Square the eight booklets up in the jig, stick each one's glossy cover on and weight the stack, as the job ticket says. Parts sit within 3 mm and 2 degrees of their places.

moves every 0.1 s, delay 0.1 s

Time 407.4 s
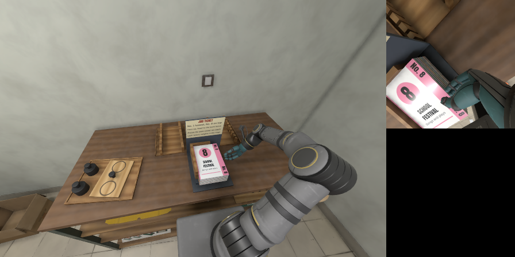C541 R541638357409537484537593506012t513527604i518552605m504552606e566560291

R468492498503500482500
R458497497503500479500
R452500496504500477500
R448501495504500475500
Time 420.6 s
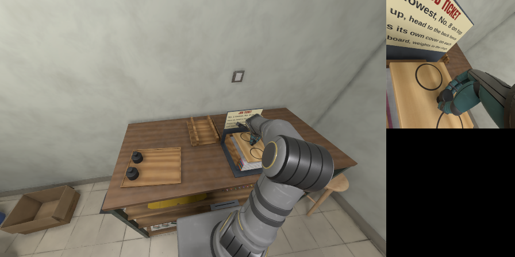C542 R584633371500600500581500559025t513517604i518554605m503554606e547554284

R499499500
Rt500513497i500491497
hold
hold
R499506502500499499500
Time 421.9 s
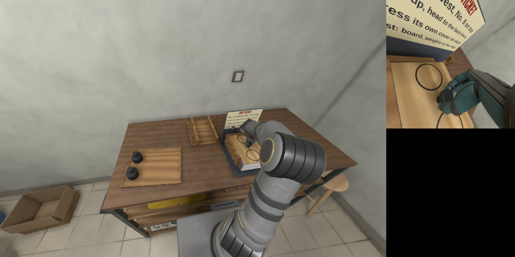C542 R581641373502600501579497561025t513516604i518554605m503554605e548555288

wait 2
Rt500507499i500495499m500498499
Rt500499500i500499500m500499500
Ri500501500m500501500
Rt500498500i500502500m500502500
Rt500498500i500502500m500502500
Rt500497500i500503500m500503500
Rt500493500i500510500m500512500
Rt500488500i500516500m500517500
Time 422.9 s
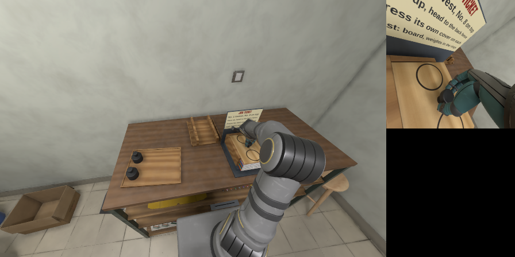C542 R581641373502600501579497561031t513513604i518557605m503557606e548555288

Rt500485500i500519500m500519499
Rt500485500i499517500m500516499
Rt500491500
Rt500498500
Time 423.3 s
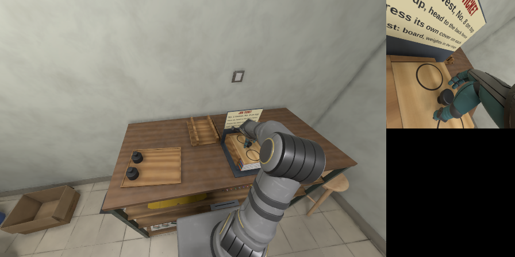C542 R581641373502600501579497561067t513498605i518577606m503577605e548555288

hold
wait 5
R500494500
R500484500
R499474500
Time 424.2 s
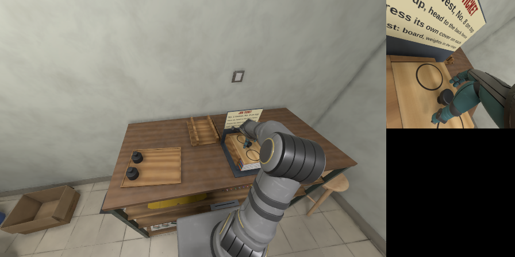C542 R581641373502600501579497561073t513496605i517582606m503582605e548555288

R497466501
R490466501500499501500
R479471500499497501500
R463480499499495501500
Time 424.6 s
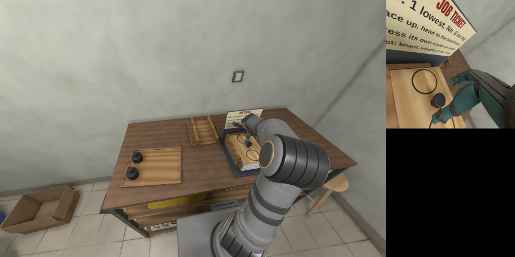C542 R580631373502600501579497561073t513496605i517582606m503582605e546554284

R445490499499493501500
R429499497499491501500
R418505496499490501500
R412509493499489501500
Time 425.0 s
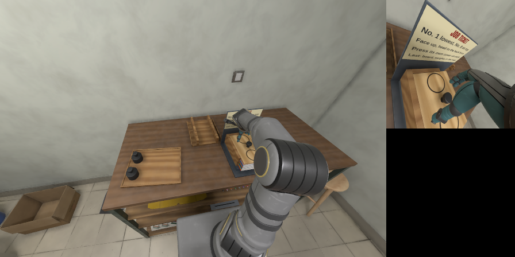C542 R565627373501600501575499566073t513496605i517582606m503582605e540552281

R409512491499488501500
R409513489499487501500
R409514487500487501500
R409514485500487500500
